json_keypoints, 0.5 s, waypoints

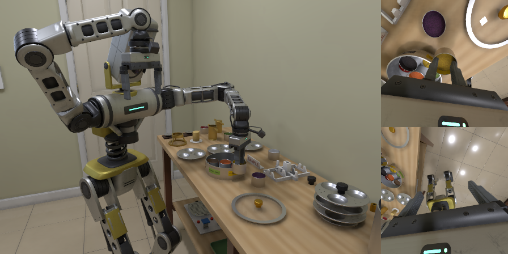R 318 -126 433, 0 0 -100, 0 -100 0, 110. L 443 258 104, 0 0 -100, 9 -100 0, 30. Base. Camera 959 -643 557, -63 72 -28, 76 65 -2
{"right": {"points": [317.7, -126.2, 552.7, 317.7, -61.1, 432.7, 317.7, -191.1, 432.6]}, "left": {"points": [442.4, 257.8, 223.7, 444.9, 232.9, 103.8, 440.6, 282.6, 103.7]}, "base": [0.0, 0.0, 0.000]}

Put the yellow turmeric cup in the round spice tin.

{"right": {"points": [317.6, -125.9, 552.5, 317.7, -60.9, 432.5, 317.6, -190.9, 432.5]}, "left": {"points": [382.9, 295.2, 240.6, 391.0, 269.1, 120.7, 376.5, 321.3, 120.5]}}
